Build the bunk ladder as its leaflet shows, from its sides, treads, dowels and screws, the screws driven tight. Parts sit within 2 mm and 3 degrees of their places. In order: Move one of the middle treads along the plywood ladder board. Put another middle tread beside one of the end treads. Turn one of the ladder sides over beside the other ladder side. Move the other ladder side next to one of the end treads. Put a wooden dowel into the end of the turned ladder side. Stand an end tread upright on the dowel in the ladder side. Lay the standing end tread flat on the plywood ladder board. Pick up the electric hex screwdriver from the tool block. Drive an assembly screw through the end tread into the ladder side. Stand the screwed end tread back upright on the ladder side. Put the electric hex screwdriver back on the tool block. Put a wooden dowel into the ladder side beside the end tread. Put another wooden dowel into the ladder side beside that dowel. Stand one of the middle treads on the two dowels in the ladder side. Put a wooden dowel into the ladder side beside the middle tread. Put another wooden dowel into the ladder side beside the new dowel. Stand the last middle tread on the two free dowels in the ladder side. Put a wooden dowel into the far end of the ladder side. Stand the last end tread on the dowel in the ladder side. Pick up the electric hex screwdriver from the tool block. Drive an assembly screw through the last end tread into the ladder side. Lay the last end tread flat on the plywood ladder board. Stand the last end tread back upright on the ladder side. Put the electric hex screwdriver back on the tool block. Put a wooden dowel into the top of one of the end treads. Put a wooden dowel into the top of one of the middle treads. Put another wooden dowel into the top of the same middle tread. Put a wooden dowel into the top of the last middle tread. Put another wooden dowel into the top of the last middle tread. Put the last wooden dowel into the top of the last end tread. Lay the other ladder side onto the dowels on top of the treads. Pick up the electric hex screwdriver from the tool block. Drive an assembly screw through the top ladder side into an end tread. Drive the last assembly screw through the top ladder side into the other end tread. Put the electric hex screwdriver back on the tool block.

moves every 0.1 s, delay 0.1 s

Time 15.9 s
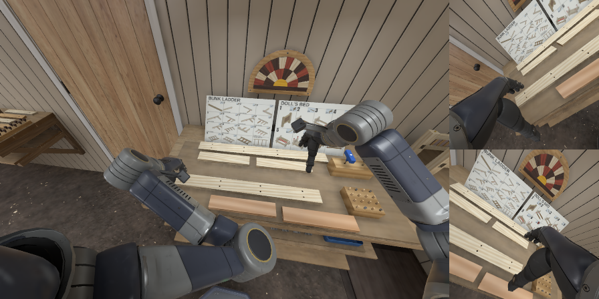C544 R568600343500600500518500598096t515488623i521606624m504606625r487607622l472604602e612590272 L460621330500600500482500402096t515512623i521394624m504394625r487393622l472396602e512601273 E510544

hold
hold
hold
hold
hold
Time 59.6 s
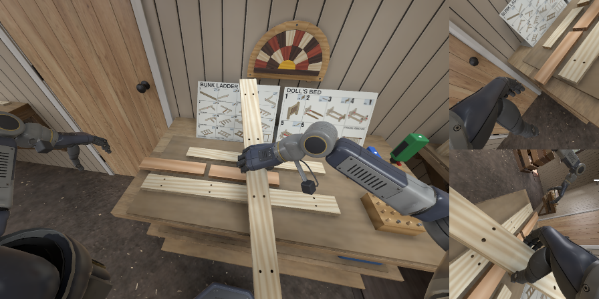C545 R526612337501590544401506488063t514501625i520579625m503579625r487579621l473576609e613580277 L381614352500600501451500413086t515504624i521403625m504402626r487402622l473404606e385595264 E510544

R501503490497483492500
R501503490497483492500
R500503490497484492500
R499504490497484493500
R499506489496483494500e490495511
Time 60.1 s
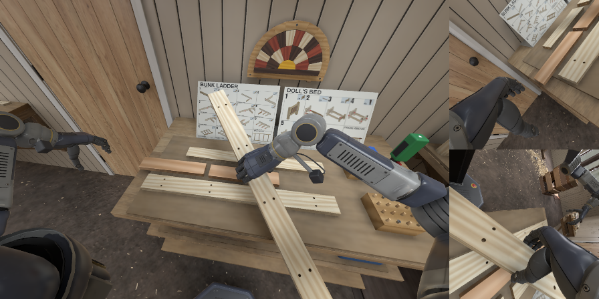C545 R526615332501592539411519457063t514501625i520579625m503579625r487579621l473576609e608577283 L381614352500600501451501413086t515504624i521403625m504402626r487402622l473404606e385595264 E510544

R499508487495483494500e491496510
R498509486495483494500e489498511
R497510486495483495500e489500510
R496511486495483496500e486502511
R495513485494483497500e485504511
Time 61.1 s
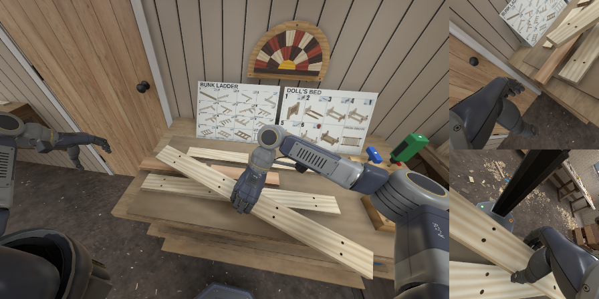C545 R521631316495599515460512409063t514501625i520579625m503579625r487579621l473576609e594581293 L381614352500600501451501413086t515504624i521403625m504402626r487402622l473404606e385595264 E510544

R494515485493484498500
R493513486493484498500e479503510
R493510488494485498500e479500510
R495505491496489498500
R497501494497494499500
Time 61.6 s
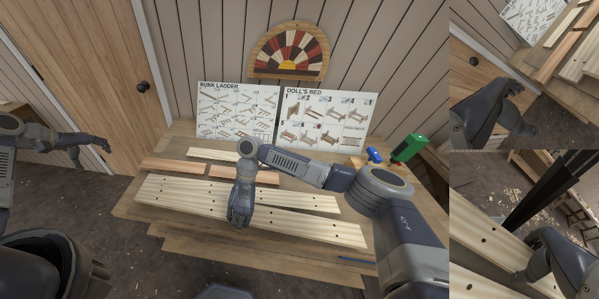C545 R517638309498600501488501401063t514501625i520579625m503579625r487579621l473576609e583583298 L381614352500600501451501413086t515504624i521403625m504402626r487402622l473404606e385595264 E510544

R499499497499497500500
hold
hold
hold
R501501499
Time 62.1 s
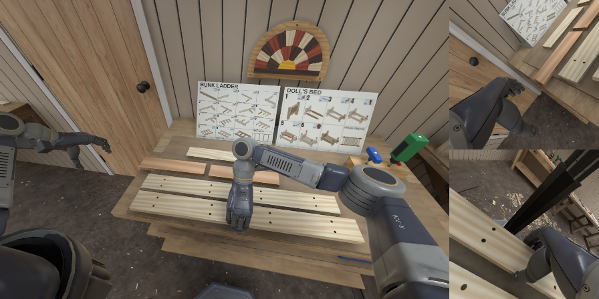C545 R517639309498600500489500401063t514501625i520579625m503579625r487579621l473576609e582583299 L381614352500600501451501413086t515504624i521403625m504402626r487402622l473404606e385595264 E510544

R501504498500501500500
R501508498
R502511498500502500500
R502510498
R501508498
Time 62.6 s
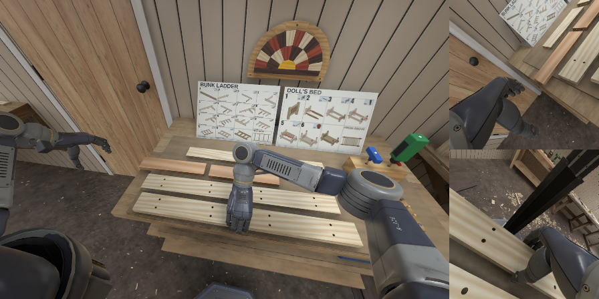C545 R517644309498600500487500401063t514501625i519579625m503579625r487579621l473576609e582586298 L381614352500600501451501413086t515504624i521403625m504402626r487402622l473404606e385595264 E510544

R500505498
R501502499500500500500
hold
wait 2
R501498499
hold
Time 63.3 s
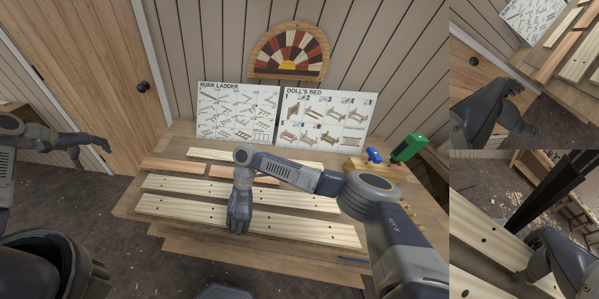C545 R517645309498600500487499401063t514501625i520579625m503579625r487579621l473576609e582587297 L381614352500600501451501413086t515504624i521403625m504402626r487402622l473404606e385595264 E510544

hold
Rt504562484
R500500499t501540496i501478496m501488497r500495499 L504499498t500497500i500501500m500499499r500503500l500501500
Rt500507501i500496500m500498500r500499500 L511499496501500499500t501485502i500506501m500503500
Rt500499500i500501500m500501500r500501500l500501500 L521501494503501498500t500497501i500501500m500500499
Rt499498500i499502500m500503500r500503500l500503500 L534502492506501497500t501485501i500507501m500505500
Rt499498500i499504500m500504500r500504500l500505500 L546503490507500496500t500505499i501499499m500501500e513527484
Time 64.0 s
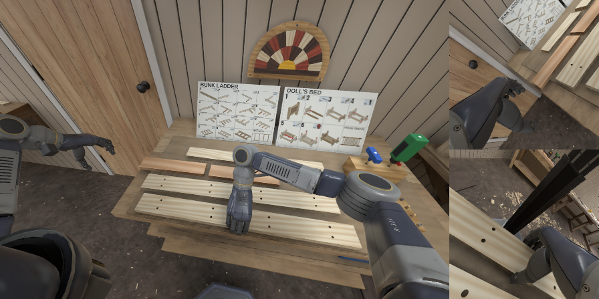C545 R517646309498600500487499401068t514497625i520581625m503581625r487580621l473577609e582587298 L390615351503600505451506413076t515496626i520407626m504404625r487405622l473408608e388601261 E510544

Rt500495500i500509500m500509500r500509500l500509500 L551502490507500495500t500497500i500502500m500502500e515527484
Rt501492499i501517500m500516500r500517500l500515498 L553501491506500496500t499509499i500497499e516525489
R501500499l500515497 L553499494504499496500i500498500e514520496
R501498499t501497499r501509500 L553497497e510512504
R501492499t500501501i501502500m501503500r501503500l500505498 L553494501498498499500e504503514
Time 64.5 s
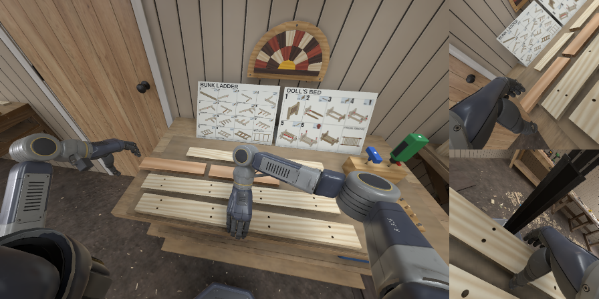C544 R517645309498600500487499401093t515490624i520598626m503597626r487598622l472595607e582587298 L418615348509599514452517414079t515500625i521406626m504406625r487405622l473408608e395613256 E510544

R501486499500501500500t500504501l500504498 L550492505495495500500e499493524
R502482499500503500500t500505501l500503499 L544490508491493502500
R504481499500506500500 L535492509488491504500
R508486499501511500500 L526495508488489505500
R512492500501515500500 L521501503489488505500
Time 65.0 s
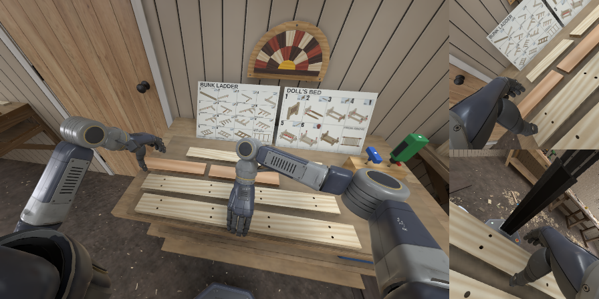C545 R519637309498600501474500403088t515495625i521599626m504598626r488599622l472599605e586584296 L440612352502600496467497406080t515500625i521406626m504406625r487405622l473408608e393604274 E510544

R514494499501517500500e523500488 L520509496491487506500
R515494499500518500500e524500486 L524516489494487506500
R516493499500518500500e524500485 L531521484497489504500
R516493499500518500500e524501483 L537523482500492503500
R516493499500518500500e523501482 L543522482502494501500
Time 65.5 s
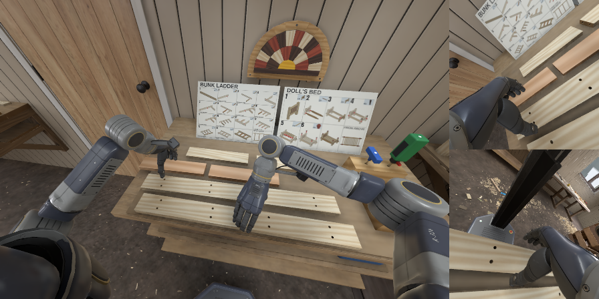C545 R526634309499600501447501415088t515495625i521599626m504598626r488599622l472599605e599585289 L453621346496599488486488402080t515500625i521406626m504406625r487405622l473408608e398604283 E510544

R516493499500518500500e522501481 L546519483504497500500
R516493500500518500500e521502480 L548517486504499500500
R516493500500518500500e520500480 L550515488503500499500
R516493500500518499500 L551513489503501498500
R517493499500518499500 L551511490503502499500e530504524
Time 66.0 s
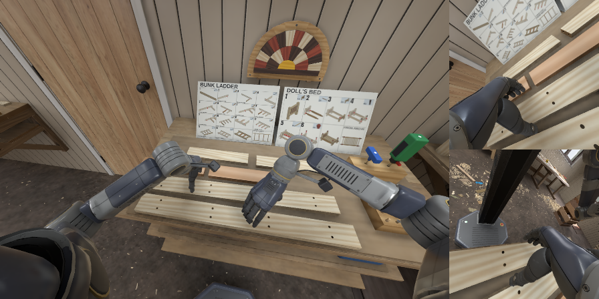C545 R535631310500600502421501439088t515495625i521599626m504598626r488599622l472599605e610585278 L479631339497600495488494401080t515500625i521406626m504406625r487405622l473408608e410610292 E510544

R517493499500518500500 L552510492503503499500e532501526
R517494500500519500500 L552508494502503498500e535501524
R517494500500519500500 L552507495502503498500e537500522
R517495499500518500500 L547505496502503498500
R518496500501518500500 L537504496502503498500
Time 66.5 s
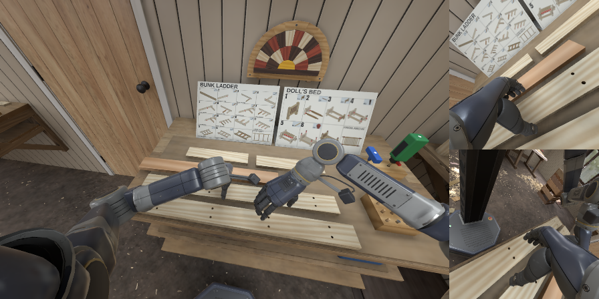C545 R544627310501600501405501470088t515495625i521599626m504598626r488599622l472599605e619585265 L507635337499600499483498402080t515500625i521406626m504406625r487405622l473408608e429610305 E510544

R518496500501518500500 L525503497501502499500
R517495500500518500500 L512501498
R517496500500518500500e509498477
R517496501500518500500e509497476
R518496501500518500500e507498477
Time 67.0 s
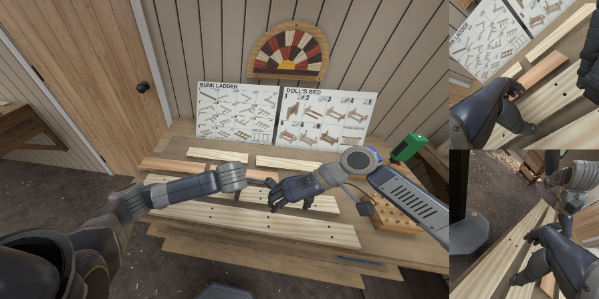C544 R554626311501600502400501504088t515495625i521599626m504598626r488599622l472599605e624585251 L514636336500600499481499402080t515500625i521406626m504406625r487405622l473408608e434610307 E510544

R518495501500518500500e506498478
R518495501500518500500
R518494501500518500500
R518494501500518500500
R518494501500518500500
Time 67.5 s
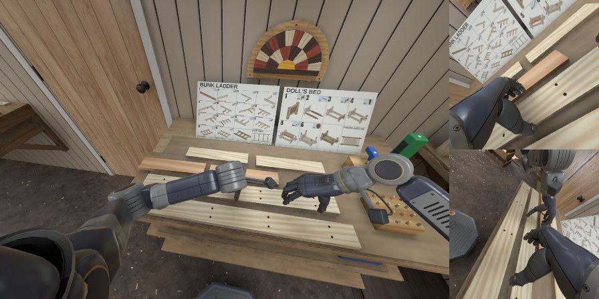C544 R565623312501600501407500537088t515495625i521599626m504598626r488599622l472599605e627585238 L514636336500600499481499402080t515500625i521406626m504406625r487405622l473408608e434610307 E510544

R519494502501518500500e503495480
R520495502501518500500
R520496502500518500500
R521495502500518500500
R522495502500518500500
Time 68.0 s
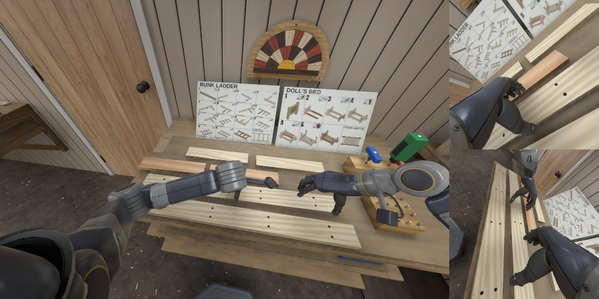C544 R576620313501600501425500567088t515495625i521599626m504598626r488599622l472599605e628583228 L514636336500600499481499402080t515500625i521406626m504406625r487405622l473408608e434610307 E510544

R523496502500518500500e500494485
R523496502500518500500e500493486
R523496502500518500500e500494487
R523496502500518500500e500495489
R524495502500518500500e500494491
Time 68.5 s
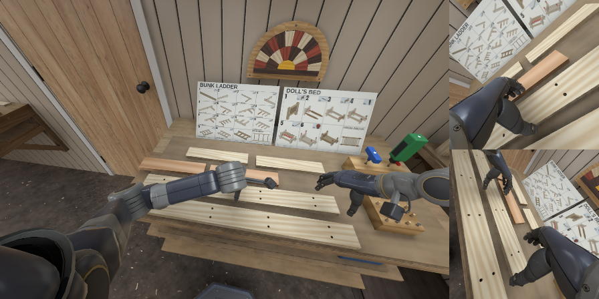C544 R589619315500600501452500588088t515495625i521599626m504598626r488599622l472599605e628580220 L514636336500600499481499402080t515500625i521406626m504406625r487405622l473408608e434610307 E510544

R524494502500518500500
R522492502500518500500
R519492501500515500500
R513493501499510500500
R507495500499506500500
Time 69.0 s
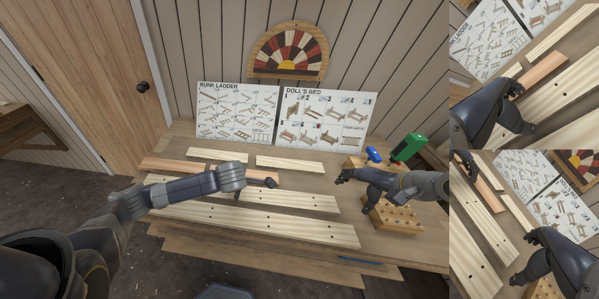C544 R600615316500600500479500598088t515495625i521599626m504598626r488599622l472599605e628577217 L514636336500600499481499402080t515500625i521406626m504406625r487405622l473408608e434610307 E510544

R502497500 L499500500
hold
hold
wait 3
R497500500 L497500499
hold
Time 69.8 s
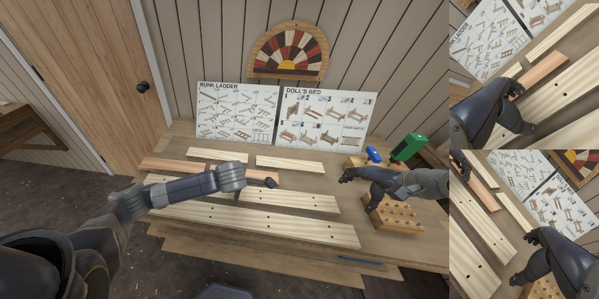C544 R601615316500600500482500598088t515495625i521599626m504598626r488599622l472599605e628576217 L514636337500600499481499402080t515500625i521406626m504406625r487405622l473408608e434610307 E510544

hold
hold
L498504499
L496510499501499500500
L496515499e494505493
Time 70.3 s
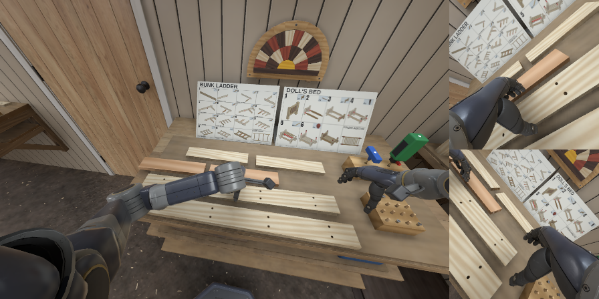C544 R601615316500600500481500598088t515495625i521599626m504598626r488599622l472599605e628576217 L513638336500600500481500402080t515500625i521406626m504406625r487405622l473408608e433612305 E510544

L497518499500499499500e495505493
L498515499
L499511499
hold
L499501499
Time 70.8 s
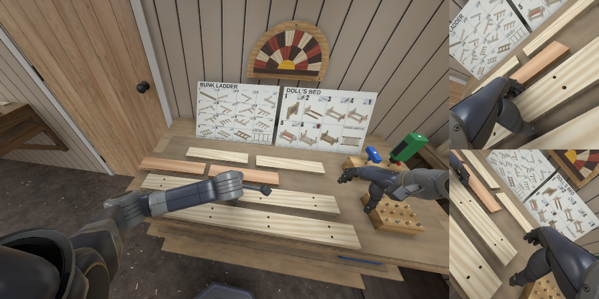C544 R601615316500600500481500598088t515495625i521599626m504598626r488599622l472599605e628576217 L513645336500600500482500402080t515500625i521406626m504406625r487405622l473408608e431614303 E510544

L499500499
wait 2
Lt500496500i500504500m500505500r500504500l499506501
Ll499506501
Li500504500m500505500l499504501
Lt500496500i500504500m500505500r500504500l499499499
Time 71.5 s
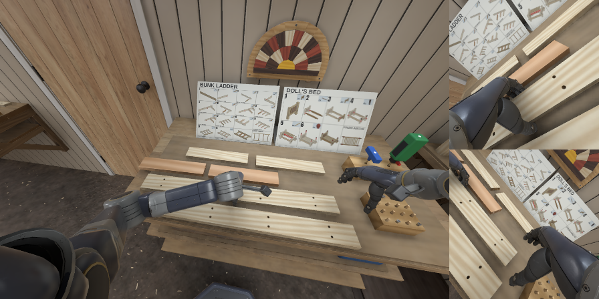C544 R601615316500600500481500598088t515495625i521599626m504598626r488599622l472599605e628576217 L513645336500600500482500402072t515497625i521409626m504411625r488409622l473417611e431614303 E510544

Lt500496500i500504500m500505500r500504500l499497498
Li500504500m499500500r500504500l499495498
Lt500501500i500499500m499500500r500506500l499492498
Lt501476498i500512500m500507499l499493498
Lt504452489i499525498m501514498r500505499l499497499
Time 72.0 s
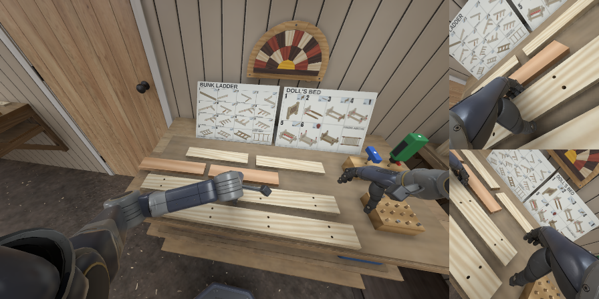C544 R601615316500600500481500598088t515495625i521599626m504598626r488599622l472599605e628576217 L513645336500600500482500402067t515494625i521412626m504412625r487413622l473412610e431614303 E510544

Lt506437476i499535493m501519496r500508499l500501500
Lt506439477r500509499l500503501
Lt506439475i500537492m501522496l500503501
R499499499 Lr501510499
Ll500501500
hold
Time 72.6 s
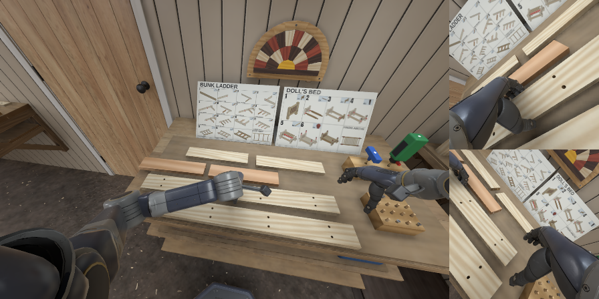C544 R601615316500600500481500598088t515495625i521599626m504598626r488599622l472599605e628576217 L512645336500600499482500402063t515491625i521413626m505413625r488414621l472415610e431614303 E510544

L500498499
L500495499
L499488499501500500500
L499480499
L499477499
L499475499
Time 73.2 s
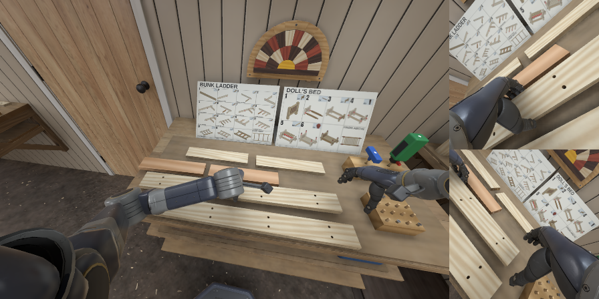C544 R601615316500600500481500598088t515495625i521599626m504598626r488599622l472599605e628576217 L513639336500600500482500402063t515491625i522413626m505413625r488414621l472415610e433612305 E510544

L499478499
L499485500e502491507
L499492500e500494505
hold
hold
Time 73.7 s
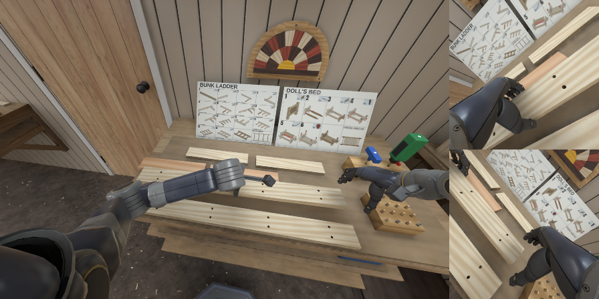C544 R601615316500600500481500598088t515495625i521599626m504598626r488599622l472599605e628576217 L513633336500600500482500402063t516491625i522413626m505413625r488414621l472415610e434609307 E510544

hold
L500498505
L501498514
L502499527
L504500538e504490508
L505501545e506488510
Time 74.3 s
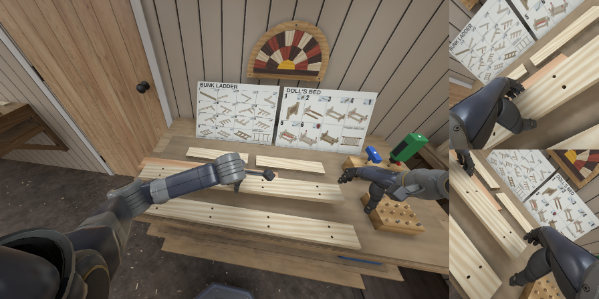C544 R601615316500600500481500598088t515495625i521599626m504598626r488599622l472599605e628576217 L514633345500600500482500402063t516491625i522413626m505413625r488414621l472415610e435607310 E510544

L506501547e508487511
L505501548e511486511
L505500549501501500500e513485511
L505501549e516485511
L504501549e520485511
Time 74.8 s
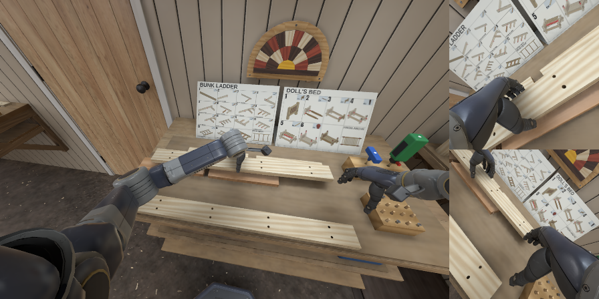C545 R601615316500600500481500598088t515495625i521599626m504598626r488599622l472599605e628576217 L517636371500600499481499402063t516491625i522413626m505413625r488414621l472415610e442600315 E510544

L504500549500500499500e523483511
L504500548e527482510
L504500545e530481508
L504501540501501500500e533481506
L502500529e528484504
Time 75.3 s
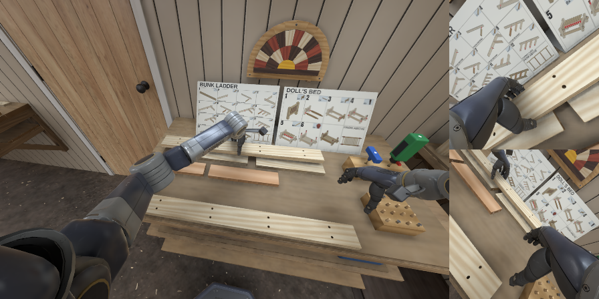C545 R601615316500600499481500598088t515495625i521599626m504598626r488599622l472599605e628576216 L520638399500600498481498402063t516491625i522413626m505413625r488414621l472415610e456590320 E510544

L501499517
L500497508
hold
hold
Lt504438474l500501500
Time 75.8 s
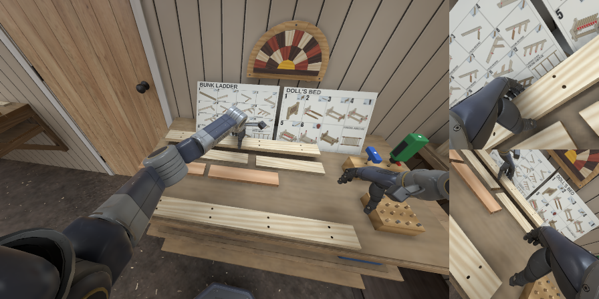C545 R601615316500600500481500598088t515495625i521599626m504598626r488599622l472599605e627576216 L520638404500600499480499402063t516491625i522413626m505413625r488414621l472415610e461587320 E510544

hold
hold
L498500498
L498504498
L498508499
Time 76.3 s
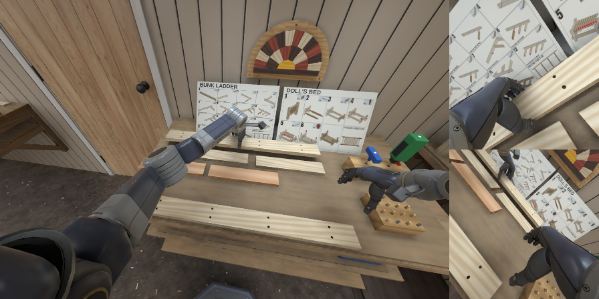C545 R601615316500600499481500598088t515495625i521599626m504598626r488599622l472599605e627576216 L520639404500600499480499402063t515491625i522413626m505413625r488414621l472416610e461588320 E510544

L499510499
L500509498
L499507498
L498504499
L498501499
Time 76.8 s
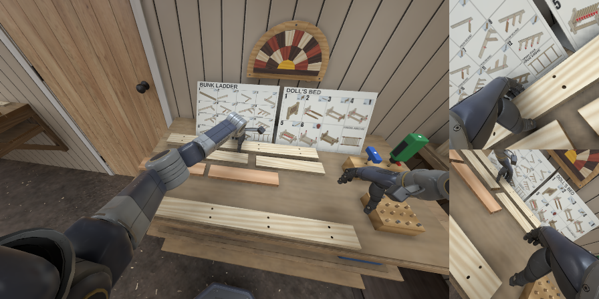C545 R601615316500600499481500598088t515495625i521599626m504598626r488599622l472599605e627576216 L520645404500600499480499402063t515491625i522413626m505413625r488414621l472416610e462590319 E510544

L499499498
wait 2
Rm500499500
Rt500498500i498502500m500484497r500492500l500498501
Rt500495499i496504499m500459483r500465493l502481505
Rt500494498i495506498m501452464r501446470l506451495
